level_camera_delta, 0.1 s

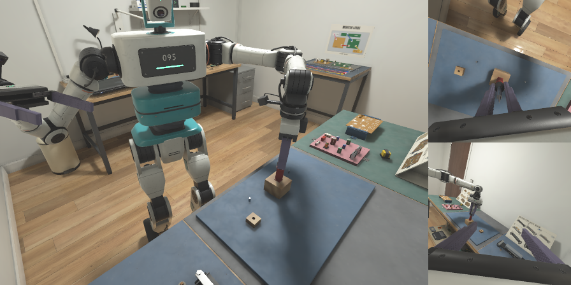R -344 205 464, 95 14 -28, -24 -22 -94, 128. L 215 427 560, 0 100 1, 33 -1 94, 25. Base. Camera 560, 0 53 85, 100 1 0

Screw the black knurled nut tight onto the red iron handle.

R500500500 L500501500500554501475 B500500500
